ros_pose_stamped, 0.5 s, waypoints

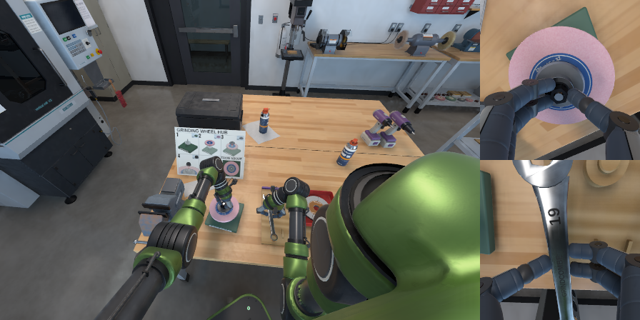R 371 -351 1031, 1 2 -100, -47 -88 -2, 15, tips 0 -16 129, 12 16 131, -12 16 131. L 525 -187 1040, 4 2 -100, -97 -23 -5, 14, tips 0 17 145, 12 -14 145, -12 -15 146. Base. Camera 103 -42 1835, 59 -33 -74, -49 -87 0
right_pose: {position: {x: 0.3711, y: -0.3515, z: 1.0308}, orientation: {x: -0.970, y: 0.242, z: -0.002, w: 0.010}}
right_gripper: {position: 0.0155}
right_thumb: {thumb_x: 0.0000, thumb_y: -0.0164, thumb_z: 0.1290}
right_index: {index_x: 0.0115, index_y: 0.0160, index_z: 0.1311}
right_middle: {middle_x: -0.0115, middle_y: 0.0162, middle_z: 0.1306}
left_pose: {position: {x: 0.5253, y: -0.1871, z: 1.0400}, orientation: {x: -0.783, y: 0.621, z: -0.012, w: 0.020}}
left_gripper: {position: 0.0138}
left_thumb: {thumb_x: 0.0000, thumb_y: 0.0166, thumb_z: 0.1445}
left_index: {index_x: 0.0115, index_y: -0.0140, index_z: 0.1454}
left_middle: {middle_x: -0.0115, middle_y: -0.0147, middle_z: 0.1456}
base: {forward: 0.0000, left: 0.0000, turn_left: 0.000}

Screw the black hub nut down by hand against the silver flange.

right_pose: {position: {x: 0.3715, y: -0.3513, z: 1.0312}, orientation: {x: -0.970, y: 0.242, z: -0.002, w: 0.010}}
right_gripper: {position: 0.0010}
right_thumb: {thumb_x: 0.0000, thumb_y: -0.0109, thumb_z: 0.1256}
right_index: {index_x: 0.0115, index_y: 0.0104, index_z: 0.1283}
right_middle: {middle_x: -0.0115, middle_y: 0.0121, middle_z: 0.1288}
left_pose: {position: {x: 0.5258, y: -0.1876, z: 1.0403}, orientation: {x: -0.949, y: 0.315, z: -0.005, w: 0.023}}
left_gripper: {position: 0.0000}
left_thumb: {thumb_x: 0.0000, thumb_y: -0.0064, thumb_z: 0.1329}
left_index: {index_x: 0.0115, index_y: 0.0045, index_z: 0.1380}
left_middle: {middle_x: -0.0115, middle_y: 0.0042, middle_z: 0.1378}
base: {forward: 0.0001, left: 0.0005, turn_left: 0.000}
